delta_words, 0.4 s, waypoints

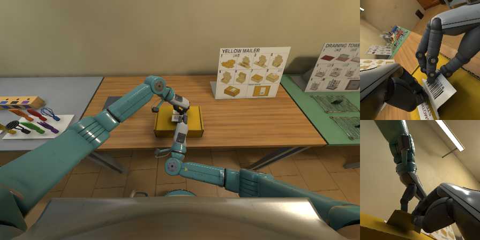R 4 480 344, 3 37 93, 33 -88 34, 0, tips 15 40 123, 21 51 126, 4 51 124. L 8 500 399, 1 99 15, -100 1 1, 0, tips 11 -47 121, 20 -44 122, 2 -50 125. Base. Head 0 55. Camera 592, 0 82 58, 100 0 0

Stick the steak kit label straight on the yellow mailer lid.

R right 1 down 4 near 3 cw 1t501511496i499492497m500498499 L left 2 down 11 near 2 tipnear 1 tipleft 1t505487493i501506497m503506497 B500501500
